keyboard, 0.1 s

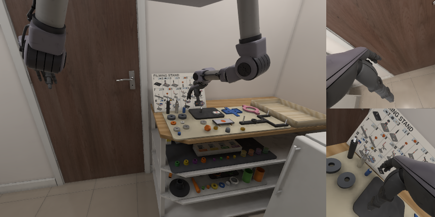R 212 348 984, 1 100 0, -38 0 92, 96, tips 15 -12 123, 26 106 124, 5 106 126, -11 40 66, -27 38 60. L -599 199 806, 0 100 0, 44 0 -90, 96, tips 15 12 123, 26 -105 124, 5 -106 125, -16 -106 122, -40 -102 103. Base. Camera 471, 0 38 92, 100 -1 0

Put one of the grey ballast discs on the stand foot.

R> a7 f6 s9 q2 x5 thumb 0 6 1 index 0 -6 1 middle 0 -3 0
